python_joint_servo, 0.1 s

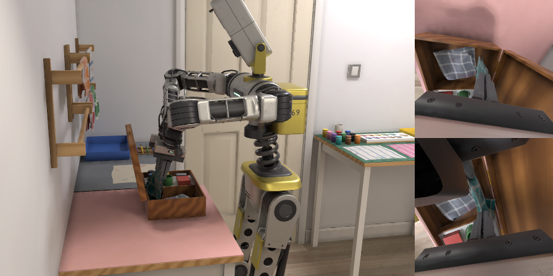R joints 92 46 -115 126 62 -64 0, 379 -138 157, 25 10 -96, 97 -5 24, 2. L joints 89 10 -109 107 68 -67 10, 374 -47 156, 23 -14 -96, 97 -5 23, 2. Torso joints 486. Base. Camera 572 1535 716, -22 -94 -25, -98 22 2
right.servo_j([1.603, 0.800, -1.999, 2.197, 1.082, -1.110, 0.003])
right.gripper.move(0.002)
left.servo_j([1.553, 0.175, -1.899, 1.868, 1.185, -1.162, 0.173])
left.gripper.move(0.002)
torso.move(0.486)
base.move(0.000, 0.000, 0.000)

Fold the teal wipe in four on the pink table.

right.servo_j([1.600, 0.800, -2.000, 2.196, 1.078, -1.108, 0.004])
right.gripper.move(0.000)
left.servo_j([1.551, 0.176, -1.901, 1.867, 1.182, -1.160, 0.173])
left.gripper.move(0.000)
